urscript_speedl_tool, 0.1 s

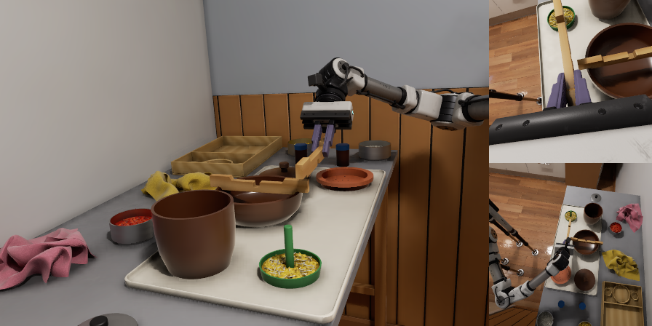R 149 230 901, -30 66 -68, -92 -1 40, 13. Camera 375, -2 26 96, 100 8 0

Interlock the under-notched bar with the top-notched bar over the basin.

speedl(in_tool([0.016, 0.202, -0.003, 0.00, 0.00, 0.00]), a=5)
rq_move(255)
